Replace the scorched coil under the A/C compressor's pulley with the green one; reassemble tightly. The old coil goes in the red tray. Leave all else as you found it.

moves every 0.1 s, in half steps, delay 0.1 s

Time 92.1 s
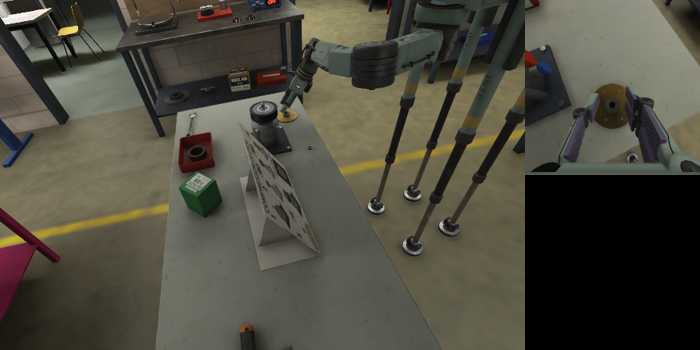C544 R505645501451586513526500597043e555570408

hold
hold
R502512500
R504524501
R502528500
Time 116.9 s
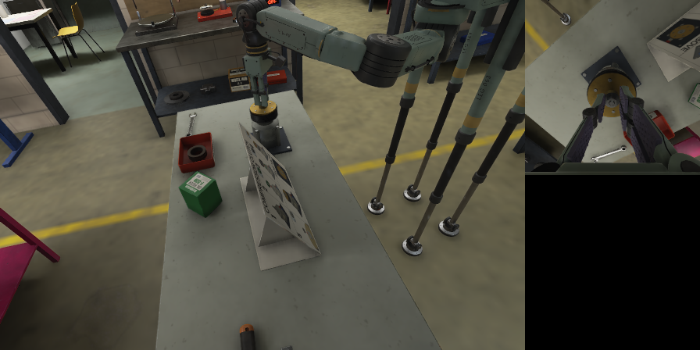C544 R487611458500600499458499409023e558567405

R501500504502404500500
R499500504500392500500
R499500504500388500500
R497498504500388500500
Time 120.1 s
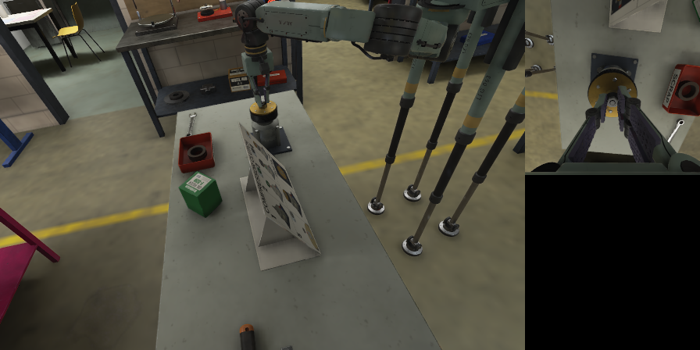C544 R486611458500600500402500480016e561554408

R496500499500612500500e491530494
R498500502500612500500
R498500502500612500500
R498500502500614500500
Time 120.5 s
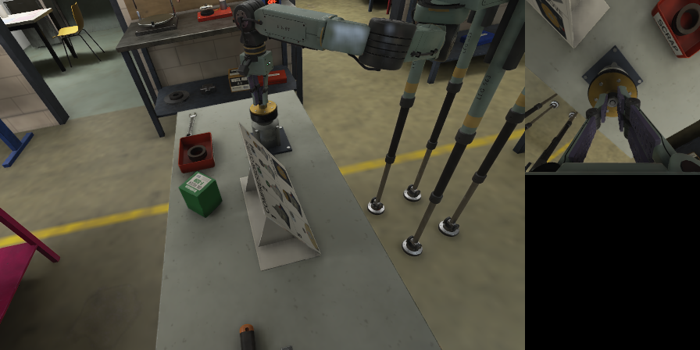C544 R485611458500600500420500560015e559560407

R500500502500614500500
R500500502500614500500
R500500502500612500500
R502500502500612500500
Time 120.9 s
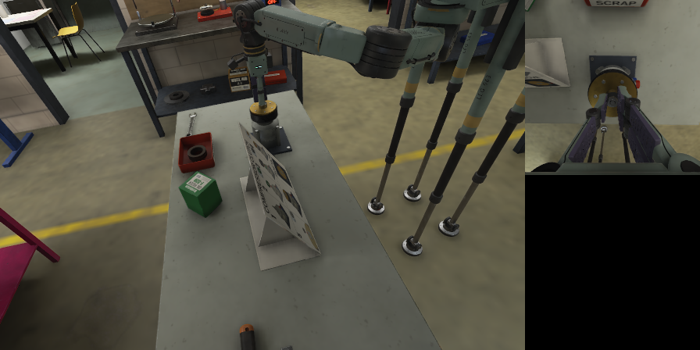C544 R485611458500600500492500600015e558564406

R502500502500614500500
R502500502498614500500e498504502
R504500503498614500500e502494500
R504500501498612500500
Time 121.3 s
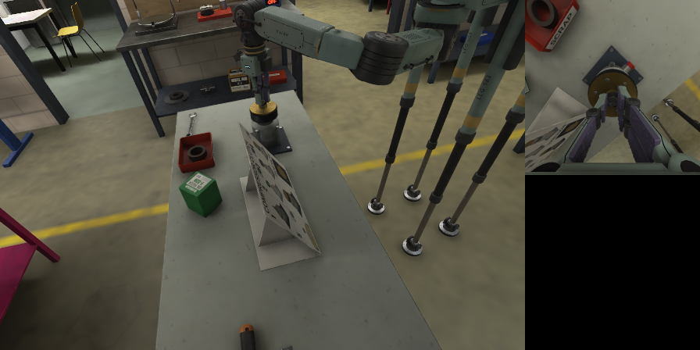C544 R485611459499600500575501566015e557566406

R504500501500614498500
R504500499500614498500e500506498
R504500499500612500500e506484499
R504500499498614500500
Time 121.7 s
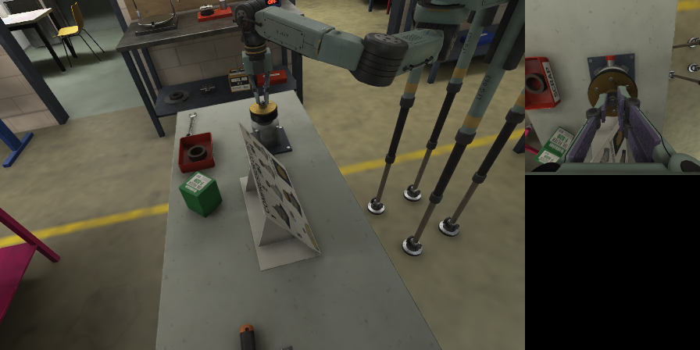C544 R485611459500600500600500499015e557567406

R505500497498612500500
R505500497498614498500
R503500496498612498500e504490499
R503500494500614498500
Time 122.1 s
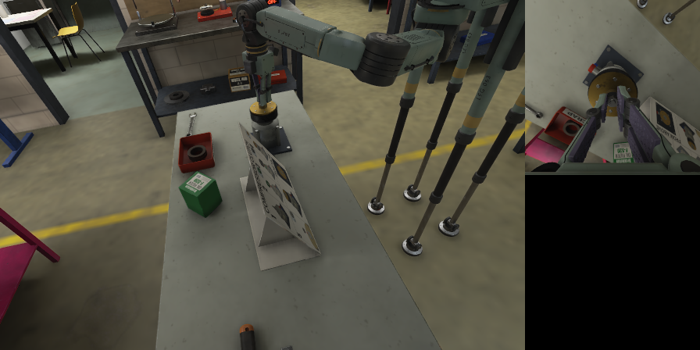C544 R486611459499600500566500425015e557567406

R503500494500612500500
R501500494498608500500
R501500494498592500500
R501500496498570500510
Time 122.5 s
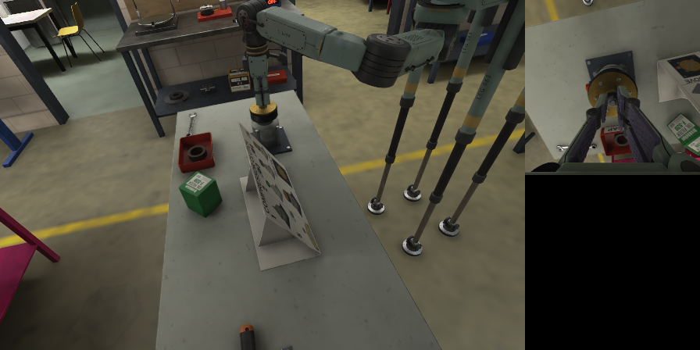C544 R486612459500600500489500401015e558568405

R501500496498536500508
R500500498500514500500
R500500500500502500500
hold
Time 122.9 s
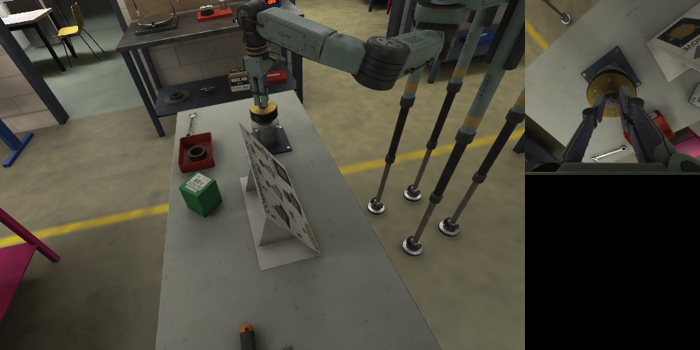C544 R486611458500600500457500410023e558569405

hold
R500500502500462500500
R502500502500424500500
R501500504500402500500
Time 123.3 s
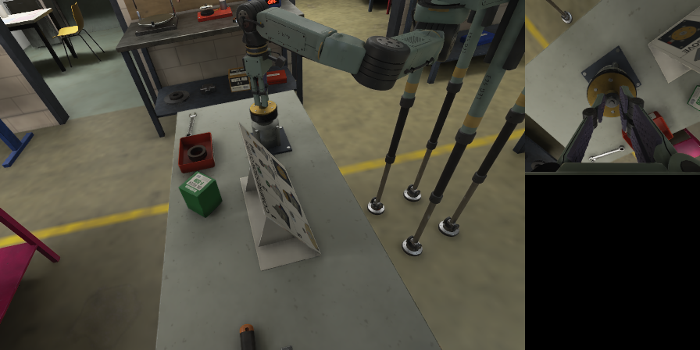C544 R486612458500600500467500406023e557569405

R499498504500394500500
R497500504500390500500
R497500504502388500500
R498500502502386500500
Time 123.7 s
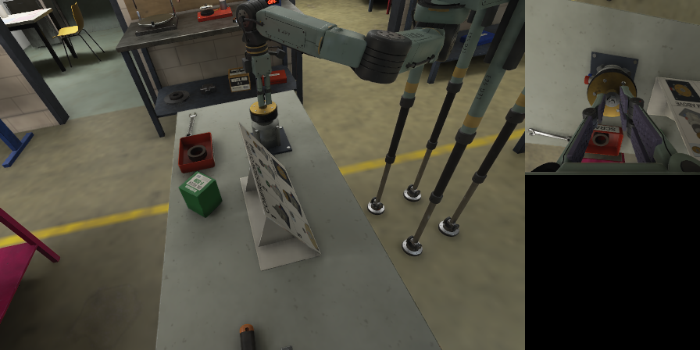C544 R486612459500600499542499409023e558565406

R498500502500388500500e505474505
R498500502500386500500
R496498501500388502500
R496500499500388500500
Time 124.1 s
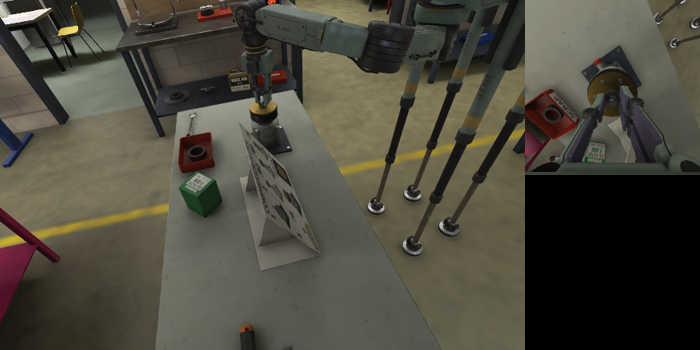C544 R486612459500600500598500481023e559559407

R496500499500388500500
R498500500500390500500
R498500498500388502500
R496500497500384500500e502496500
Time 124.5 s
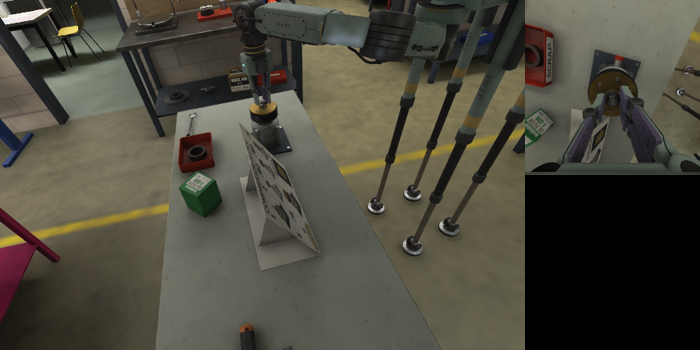C544 R485612459500600500581500559023e560554409

R496500497500384500500
R498500498500388500500e502498500
R501498496500388502500e501510494
R501500496500386502500
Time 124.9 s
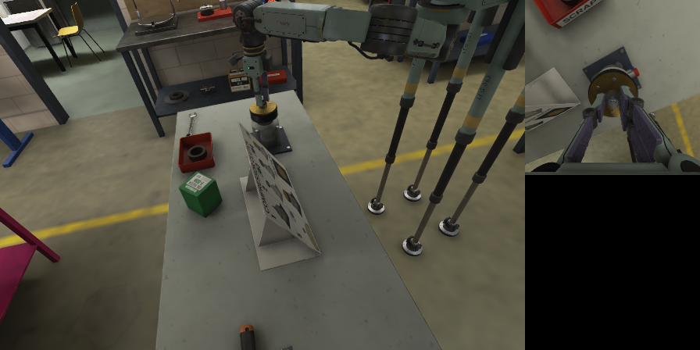C544 R485612459500600499520500598023e560553409

R501502496500388500500e504492501
R501500496500386500500e503504496
R503498496500388500500
R503500496500386500500e503502496
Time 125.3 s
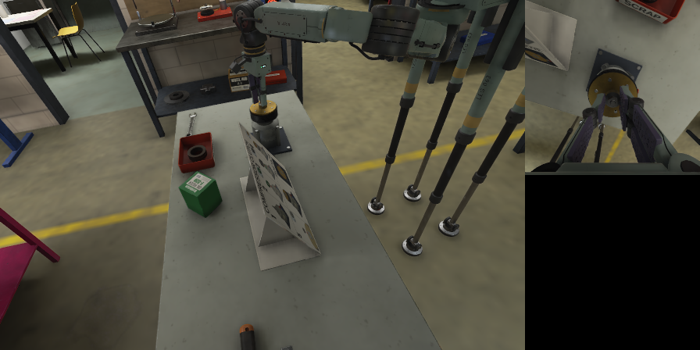C544 R485611458500600499440500580023e560554408

R504500499500390500500e503506494
R504500501500388500500
R502500500500390500500e504496499
R502500500500394502500e501508496
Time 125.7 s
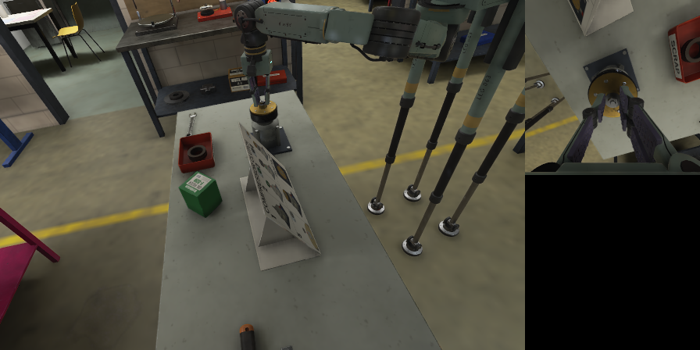C544 R486611457500600500400500510023e561553408

R504502501500410500500
R502500500500446500500
hold
hold
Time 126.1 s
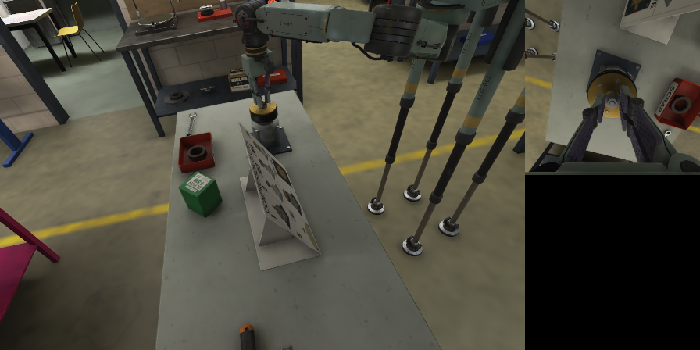C544 R486611457500600499414500450023e561553408

hold
R500500500500500500477
hold
hold
hold
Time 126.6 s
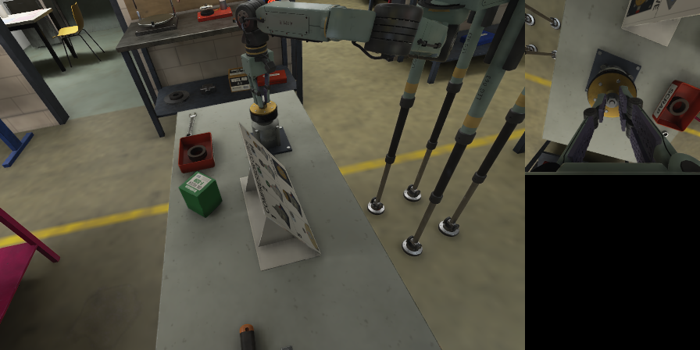C544 R486611458500600500414500449018e561553408

hold
hold
hold
hold
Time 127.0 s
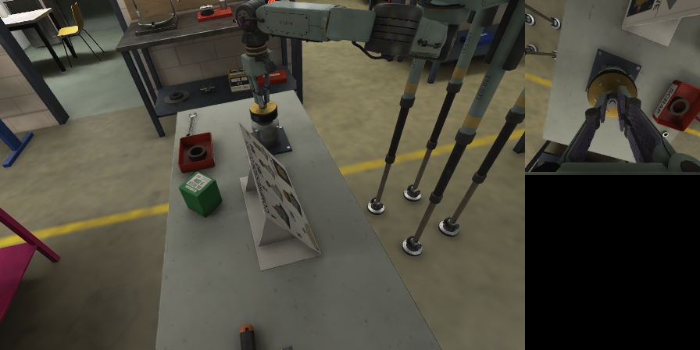C544 R486611458500600499414500449016e561553408

R498500500500512500500
R498500500500534500500
R498500500500562500500
R496500499500588500500
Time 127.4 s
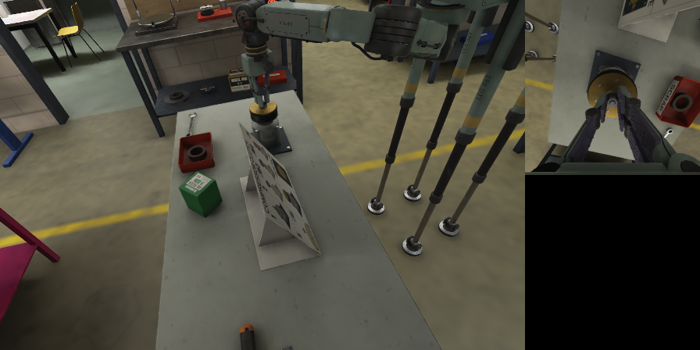C544 R486611457500600500407500464016e561555407

R496500499500606500500
R496500499500606500500
R496500501500610500500
R498500502500608500500
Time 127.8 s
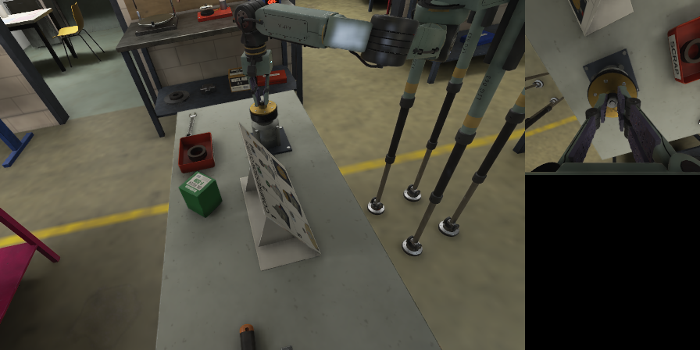C544 R485611457500600500404500529016e560558407

R498500502500610500500e490526498
R498500502498608500500
R500500502498608500500
R500500502498606498500
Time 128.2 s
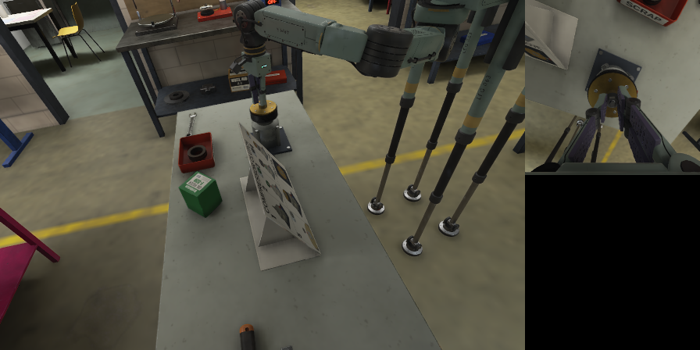C544 R485612458499600500455500589016e558563406

R500500502498598498500
R502500502498582500500
R500500502500570500500
R500500502500566500500
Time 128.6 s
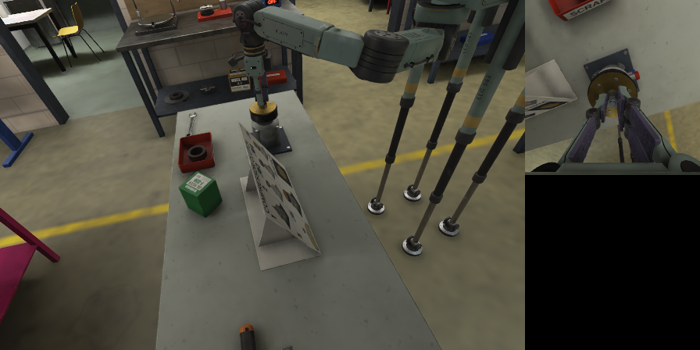C544 R485612459500600499530501595015e557566407

R500500502500566500500
R500500502500566500500e504488501
R502500500500566500500
R502500500500566500500
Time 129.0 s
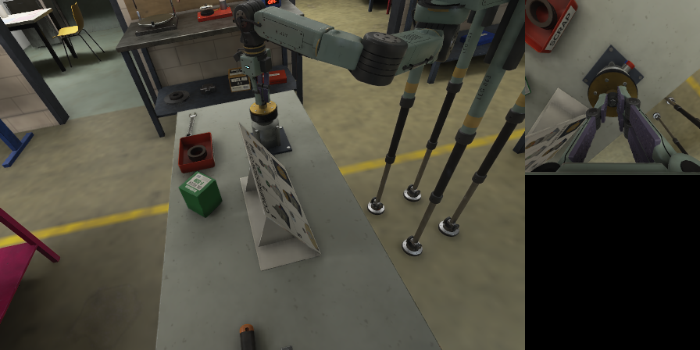C544 R485612459500600499566501575015e557566407

R502500500500566500500
R502500500500566500500
R502500500500568498500
R502500500500566498500
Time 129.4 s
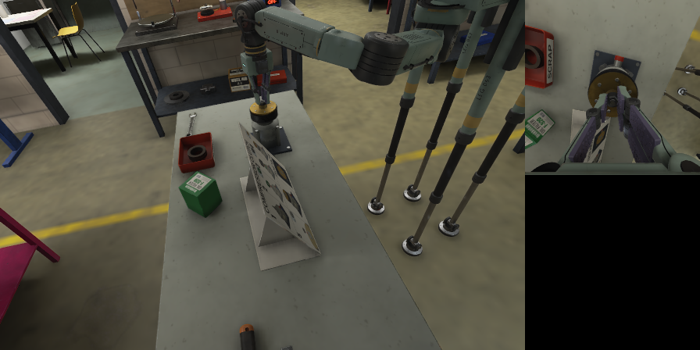C544 R485612459499600500594501534015e557567406

R502500500500564500500
R502500500500564500500e506482499
R502500500500564500500
R502500498500566500500
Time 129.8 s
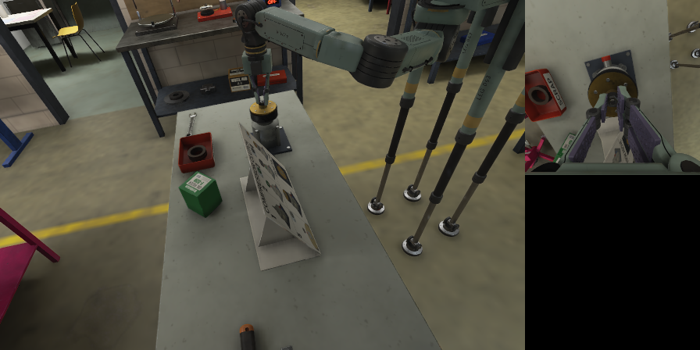C544 R486612459500600500599500486015e557567406

R502500498498566500500
R502498498498566500500
R502498498500566500500
R502498498500566498500
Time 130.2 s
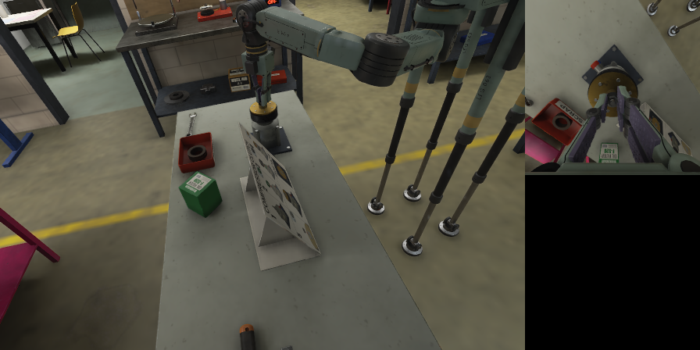C544 R486612459499600500581500441015e557567406

R502498498498566498500e504486501
R503498496498566500500e508474499
R503498496498566500500
R503498496498564500500
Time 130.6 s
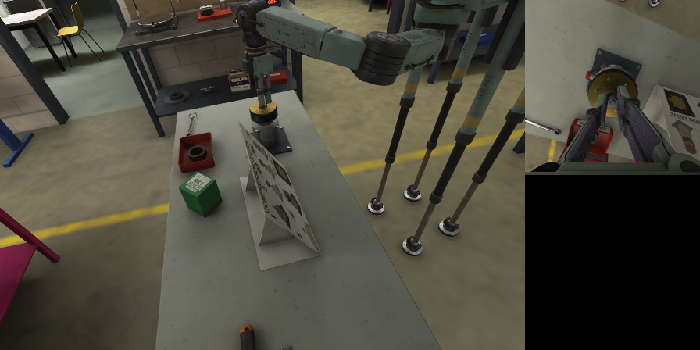C544 R486612459500600500544500410015e558566406

R503498496498564500500
R503498496498566500500
R501498496498566500500
R501498496498566500500
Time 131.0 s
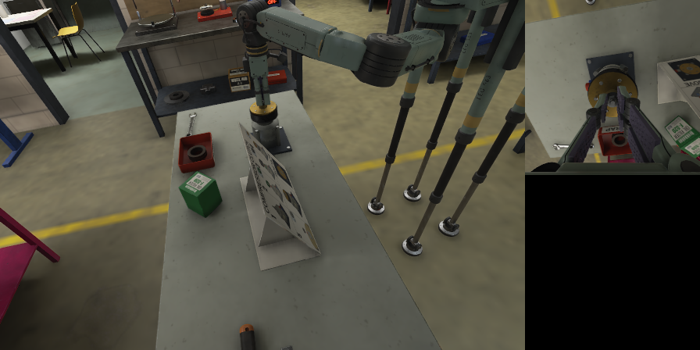C544 R486612459499600500497500400015e558567405

R501498496498550500500
R501498496498524500500
hold
hold
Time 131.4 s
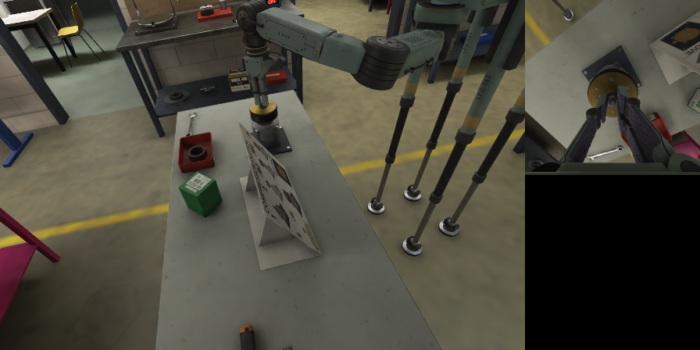C544 R486612458500600500462500407015e557569405

R500500500500500500500
hold
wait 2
R500500500500500500510
R500500500500500500508
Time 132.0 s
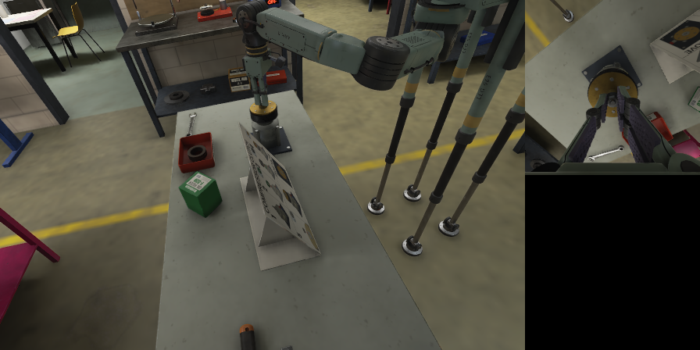C544 R486612458500600500462500408015e557569405

hold
hold
R500500500500496500500
R502498500498468500500
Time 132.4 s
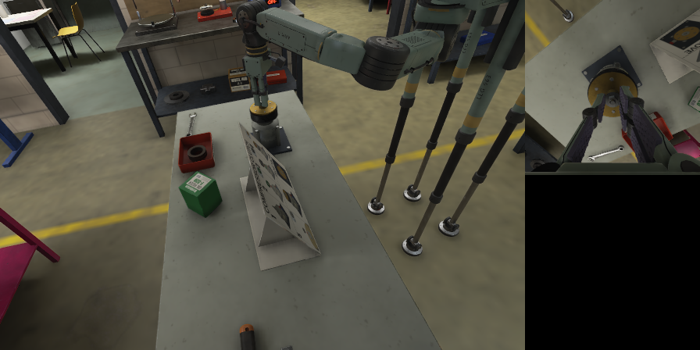C544 R486612458500600500462500407023e557569405

R502498498498434500500
R502498500500410500500
R500498502500400500500
R499500504500392500500
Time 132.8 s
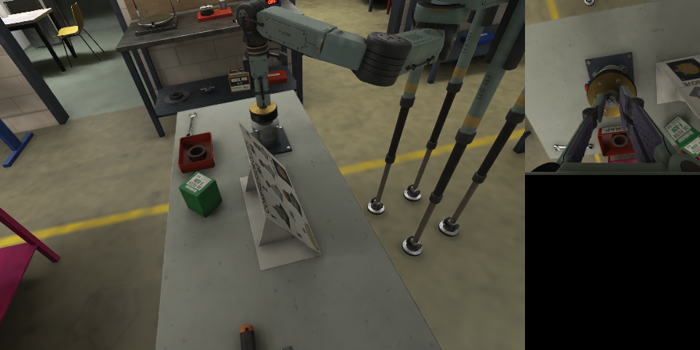C544 R487611458500600500513500401023e558567405

R497500504500394500500
R497500504500390502500
R497500504502392502500
R498500502502390500500
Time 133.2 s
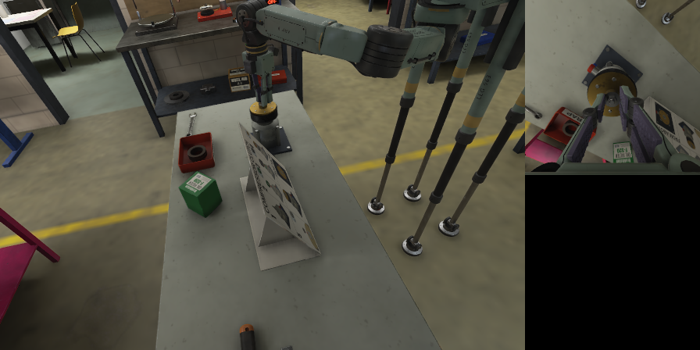C544 R486612459500600499579500439023e558563406

R496498499500390500500
R496500499500398500500
R496500501500406500500
R498500500500438500500
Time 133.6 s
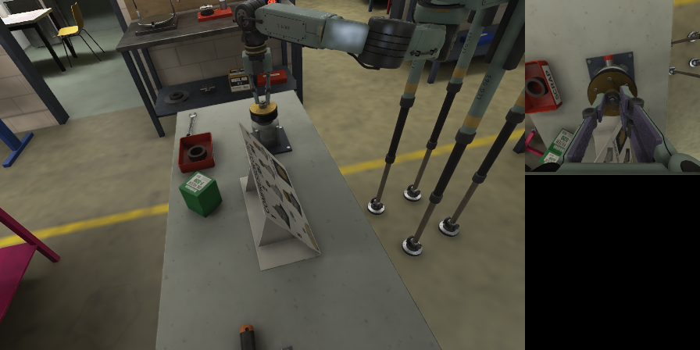C544 R485611459500600500599500512023e559559407

R500500500500476500500
hold
R500500500
R500500500500500500477
hold
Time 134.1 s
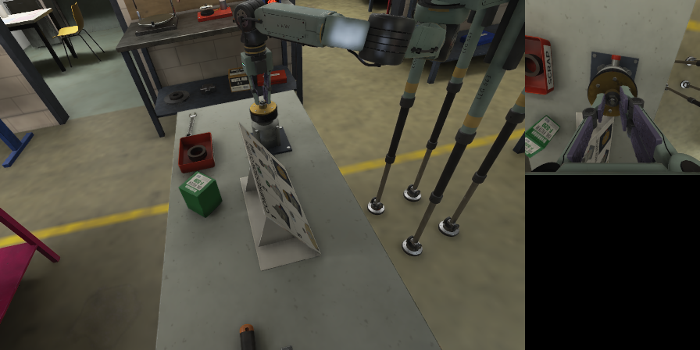C544 R485611459500600500595500531023e559557408

hold
hold
hold
hold
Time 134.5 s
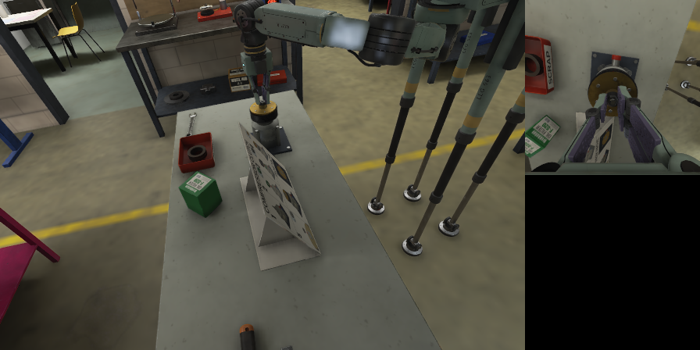C544 R485611459500600500595500531016e559557408

hold
hold
R500500500500502500500
R502500500500524500500
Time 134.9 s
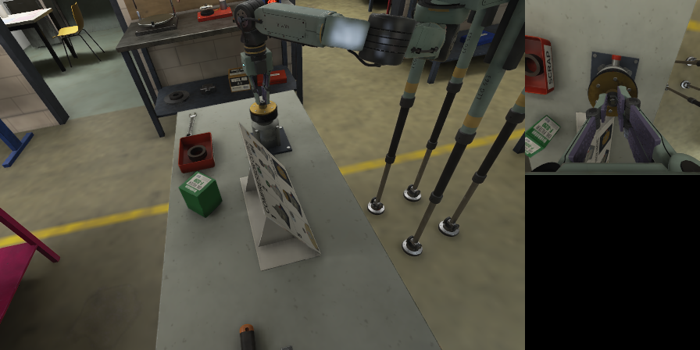C544 R485612459500600500595500531015e559557408

R502500500500550500500
R504498501500566500500
R504498501500568500500
R504498501500568498500
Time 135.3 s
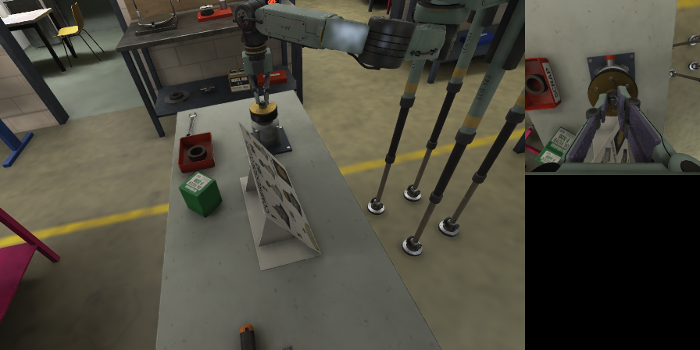C544 R485612459499600499600501501015e559559407

R504498501500570498500
R506498503500570498500
R506498503500570498500
R506498503500556498500
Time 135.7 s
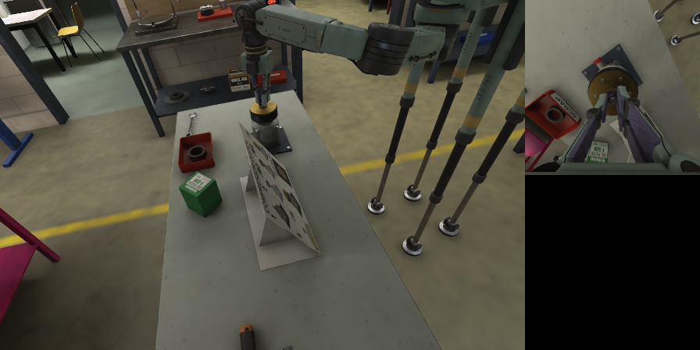C544 R486612459499600499585500447014e558563406

R506498501500536498500
R506498501500530498500
R500500500500500500500
R500500500500488500500
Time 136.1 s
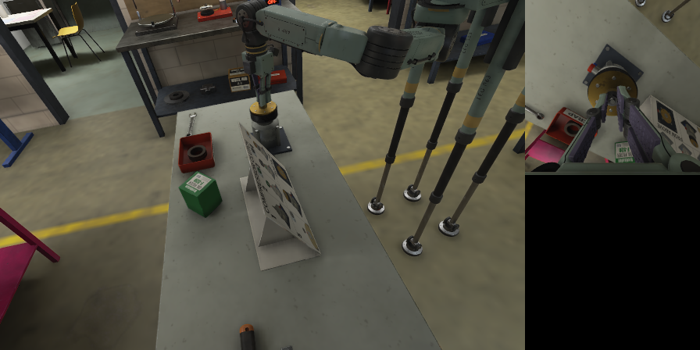C544 R486612459499600499570500428014e558563406

hold
hold
hold
R502498500500508500500
R502498500500518498500
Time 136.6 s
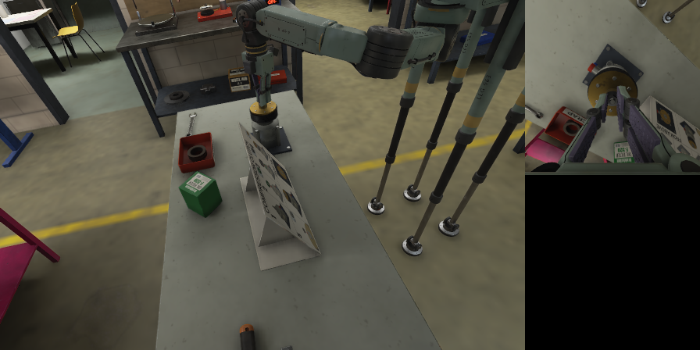C544 R486612459499600499573500431014e558563406

R504498501500526498500
R504498501500526498500
R504498503500520500500
hold
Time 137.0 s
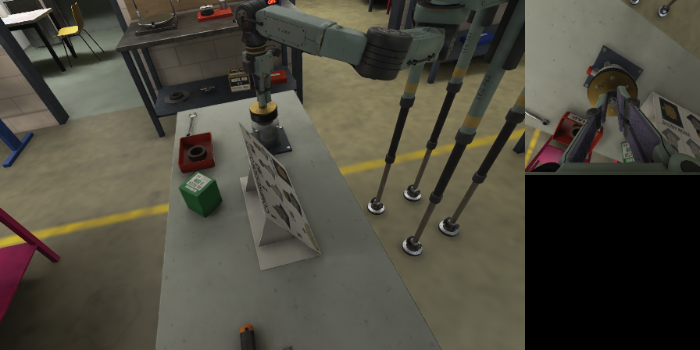C544 R486612459500600500563500422014e558564406

hold
R500500500500500500500
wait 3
R500500500500500500518
hold
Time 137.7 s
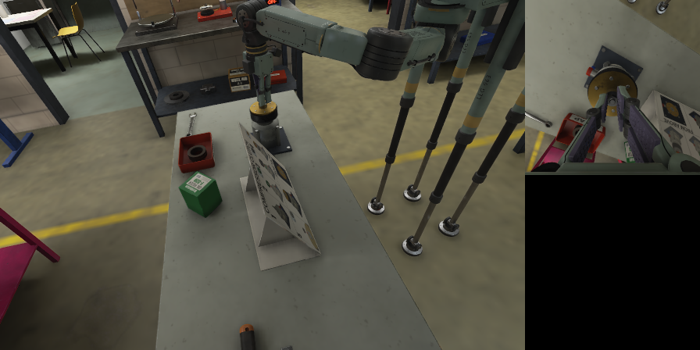C544 R486612459499600500561500421014e558564406

hold
hold
hold
hold
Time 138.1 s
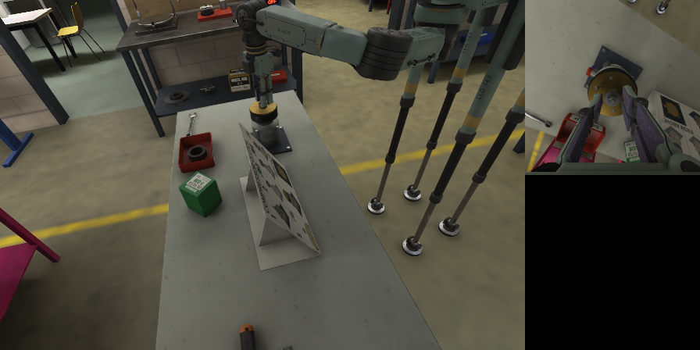C544 R486612459499600500561500421032e558564406

R500498500
R502484500500502500500
R506468503
R510468504501498504500
R512476502504490511528
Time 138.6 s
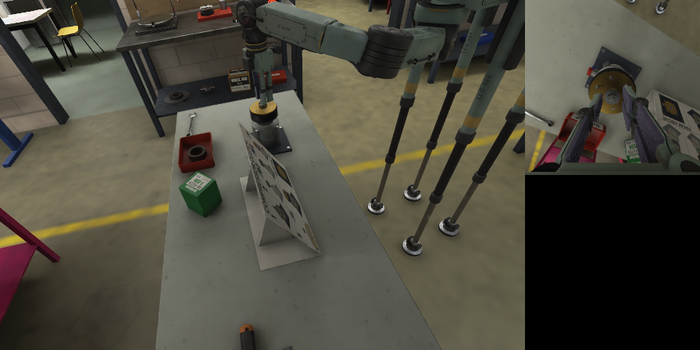C544 R486608459499600500560500420032e558563406

R518482501505482517500
R524482502507478521500
R526482502506476523500
R526480502506474525500
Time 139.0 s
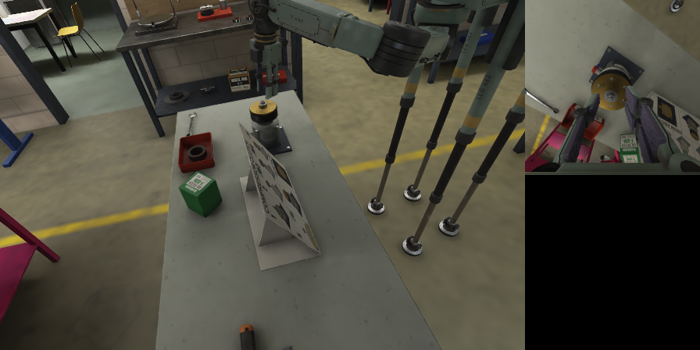C544 R490604460488599502568510428046e565561401

R528480503508472526500
R528480503508472526500
R528480503508474526500
R528480503506474525500
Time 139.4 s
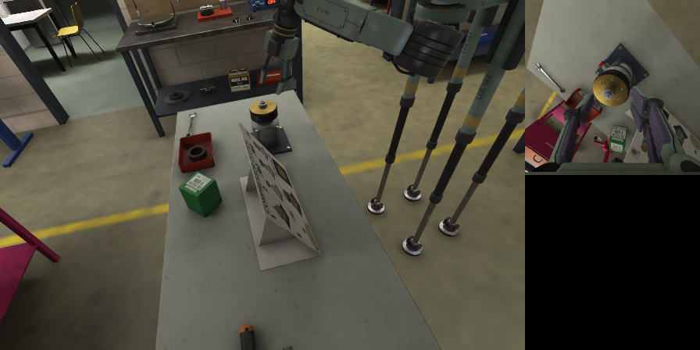C544 R496599460468595502578528444060e577559394

R528480501506474525500
R526480500508474526500
R526482502508476524500
R524484502507478521500
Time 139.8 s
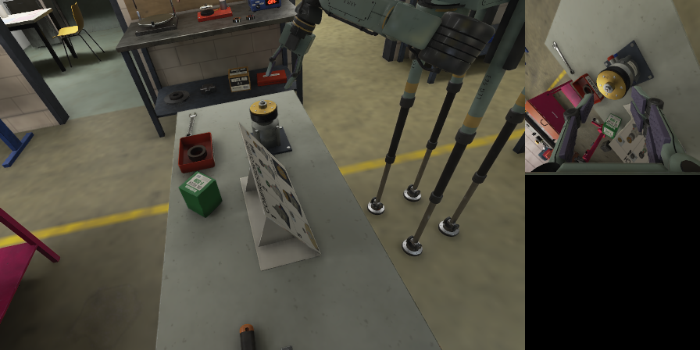C544 R502595460450587499580546461060e587557390

R518488501503482517500
R512492500502488512500
R506496501501494506500
hold
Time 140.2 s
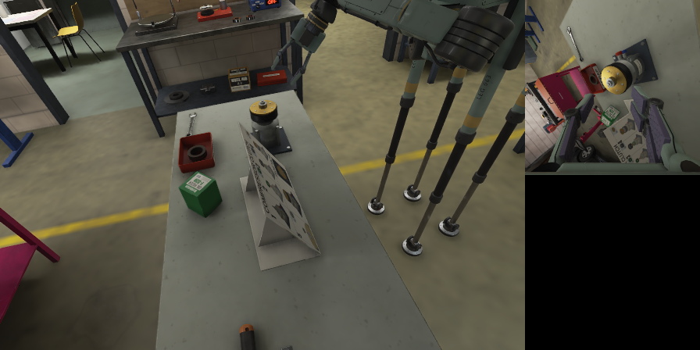C544 R506592461439579494577557473060e592555389

hold
hold
hold
hold
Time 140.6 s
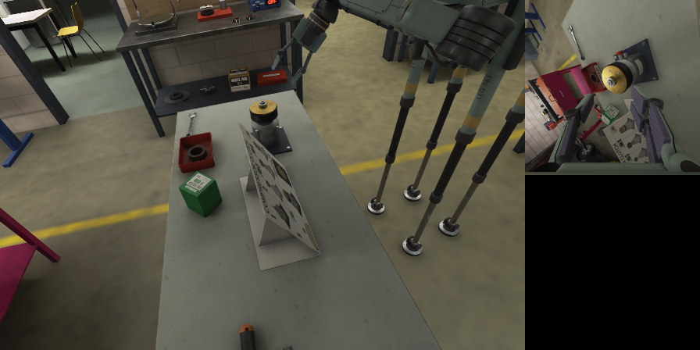C544 R506592461439579494577558474060e592555389

hold
hold
hold
hold
